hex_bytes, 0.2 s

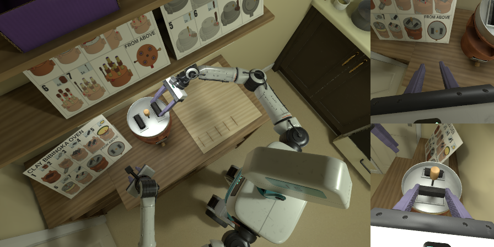R -139 987 421, -64 64 -41, -53 1 84, 74. L -243 1041 103, -41 87 29, 57 -1 82, 42. Base. Camera 1229, 0 95 32, 100 0 0

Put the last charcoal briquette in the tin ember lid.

79580285D8008008007F9800800800800800800AC6800800800
